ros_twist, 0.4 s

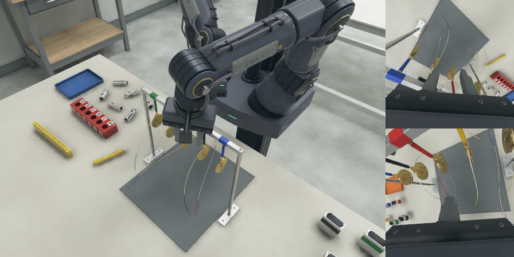R 381 98 1075, 42 31 -85, -9 -92 -38, 0. L 510 150 1136, -10 -16 -98, 54 -84 8, 42. Base. Camera 845 476 1654, -51 -47 -72, -68 73 0

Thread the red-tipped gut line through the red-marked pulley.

right_twist: {linear: {x: 0.037, y: -0.001, z: 0.003}, angular: {x: -0.11, y: -0.17, z: 0.31}}
right_gripper: {position: 0.000}
left_twist: {linear: {x: 0.000, y: 0.000, z: 0.000}, angular: {x: 0.00, y: 0.00, z: 0.00}}
left_gripper: {position: 0.042}
cmd_vel: {linear: {x: 0.000, y: 0.000}, angular: {z: 0.000}}
